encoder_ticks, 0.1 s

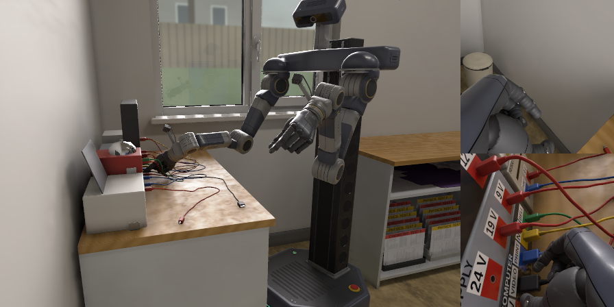R joints 11 38 -25 59 -39 -82 160, 649 -358 802, 78 -32 -54, -50 -83 -24, 18, tips 15 23 125, 15 70 125, 6 43 74, -10 40 66, -21 38 61. L joints -1 27 20 122 4 -91 47, 526 266 995, 56 -47 -68, -65 -76 -1, 18, tips 15 -24 124, 15 -71 125, 6 -43 74, -10 -40 66, -21 -39 60. Torso joints 521. Base. Camera 1094 873 1175, -56 -80 -23, -82 58 0
2173,2477,1761,2715,1610,1117,3872,18,15,23,125,15,70,125,6,43,74,-10,40,66,-21,38,61,2038,2357,2275,3432,2099,1007,2580,18,15,-24,124,15,-71,125,6,-43,74,-10,-40,66,-21,-39,60,521,0,0,2048

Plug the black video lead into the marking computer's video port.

2176,2474,1761,2725,1609,1114,3868,21,15,23,125,15,74,126,6,43,74,-10,40,66,-21,39,60,2038,2357,2275,3432,2099,1007,2580,19,15,-24,124,15,-71,125,6,-44,74,-10,-40,65,-21,-39,60,521,0,0,2048
